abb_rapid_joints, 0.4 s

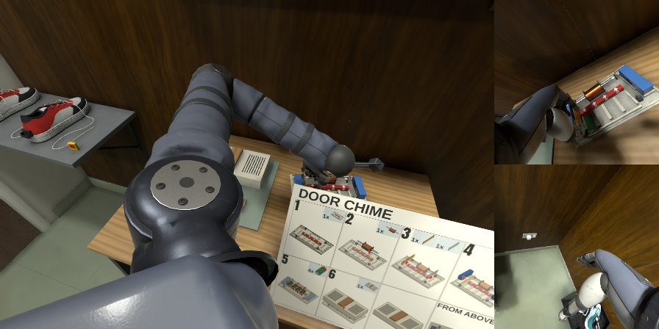R joints 93 38 -57 85 -117 97 -142, 631 -226 1202, 0 0 -100, 100 0 0, 96, tips 15 -12 123, 21 106 124, 4 106 125, -13 107 122, -28 104 102. L joints 80 73 -107 114 41 -83 119, 454 443 852, 0 0 -100, -40 -92 0, 14, tips 15 -26 124, 15 -68 126, 7 -43 74, -10 -40 66, -21 -39 59. Torso joints 696. Head 69 45. Camera 80 76 1410, 25 66 -71, 93 -36 0
T_ROB_R: MoveAbsJ [92.9,38.2,-57.2,85.1,-117.1,96.8,-142.4], vmax, fine, tool0;
T_ROB_R: g_MoveTo 96.0;
T_ROB_R: Set_thumb [14.9,-12.0,123.1];
T_ROB_R: Set_index [21.1,105.6,124.2];
T_ROB_R: Set_middle [3.9,106.3,125.3];
T_ROB_R: Set_ring [-12.5,106.7,121.6];
T_ROB_R: Set_little [-28.1,104.4,102.2];
T_ROB_L: MoveAbsJ [80.4,73.4,-107.3,114.0,41.1,-83.3,119.4], vmax, fine, tool0;
T_ROB_L: g_MoveTo 14.4;
T_ROB_L: Set_thumb [15.0,-26.1,124.3];
T_ROB_L: Set_index [15.3,-68.0,125.6];
T_ROB_L: Set_middle [6.5,-43.1,73.9];
T_ROB_L: Set_ring [-10.0,-39.9,66.2];
T_ROB_L: Set_little [-21.3,-39.0,59.4];
Set_torso [696.4];
Set_head [68.9,45.1];

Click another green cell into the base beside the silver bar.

T_ROB_R: MoveAbsJ [92.9,38.3,-57.2,85.3,-117.1,96.9,-142.4], vmax, fine, tool0;
T_ROB_L: MoveAbsJ [81.7,76.0,-105.9,116.5,43.0,-86.6,118.9], vmax, fine, tool0;
T_ROB_L: g_MoveTo 26.9;
T_ROB_L: Set_thumb [15.0,-17.1,124.3];
T_ROB_L: Set_index [15.3,-76.0,125.6];
T_ROB_L: Set_middle [6.5,-43.2,73.3];
T_ROB_L: Set_ring [-10.1,-39.6,65.7];
T_ROB_L: Set_little [-21.1,-39.3,59.6];
Set_head [68.8,45.0];
